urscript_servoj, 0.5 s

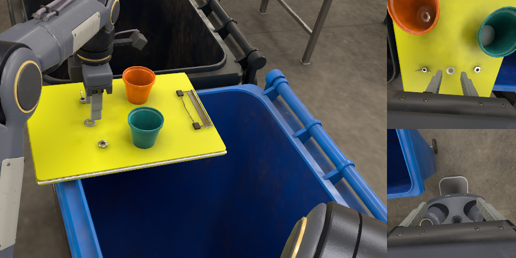R joints -72 21 -26 72 -5 104 46, 308 17 1272, 0 0 -100, 0 -100 0, 110. L joints 52 23 -5 61 -9 79 -56, 316 662 1060, 0 0 -100, 0 -100 0, 40. Torso joints 536. Camera 159 -51 1698, 36 64 -68, 92 -35 15
servoj([-1.2574, 0.3588, -0.4476, 1.2651, -0.0879, 1.8072, 0.8060]) # right
rq_move(0) # right
servoj([0.9014, 0.4061, -0.0958, 1.0616, -0.1557, 1.3809, -0.9810]) # left
rq_move(162) # left
set_torso([0.536])

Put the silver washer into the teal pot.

servoj([0.9189, 0.4151, -0.0993, 1.1108, -0.1496, 1.3200, -0.9921]) # left
